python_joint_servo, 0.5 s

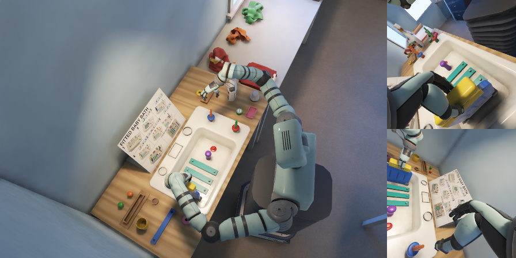R joints 64 75 -12 104 125 -115 53, 497 -306 393, 0 0 -100, 91 42 0, 57, tips 12 5 105, 18 74 106, 3 74 106. L joints 84 48 -65 77 137 -96 -32, 541 132 181, 4 21 -98, 26 94 22, 30, tips 12 -17 104, 17 -59 105, 3 -60 105. Torso joints 232. Base. Camera 299 498 1597, 18 -44 -88, -97 -24 -8
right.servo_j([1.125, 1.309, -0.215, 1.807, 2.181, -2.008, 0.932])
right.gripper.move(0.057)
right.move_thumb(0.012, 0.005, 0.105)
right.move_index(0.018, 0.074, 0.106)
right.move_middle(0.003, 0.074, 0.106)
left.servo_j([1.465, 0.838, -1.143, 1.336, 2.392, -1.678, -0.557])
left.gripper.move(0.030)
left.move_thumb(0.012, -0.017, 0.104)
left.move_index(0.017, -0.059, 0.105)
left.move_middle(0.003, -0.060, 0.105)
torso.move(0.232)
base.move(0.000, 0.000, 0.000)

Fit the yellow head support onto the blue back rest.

right.servo_j([1.126, 1.310, -0.214, 1.806, 2.182, -2.008, 0.932])
right.move_thumb(0.013, 0.005, 0.105)
left.servo_j([1.506, 0.817, -1.213, 1.358, 2.341, -1.669, -0.497])
left.gripper.move(0.015)
left.move_thumb(0.015, -0.039, 0.098)
left.move_index(0.017, -0.045, 0.101)
left.move_middle(0.004, -0.051, 0.102)
base.move(0.000, 0.000, 0.001)
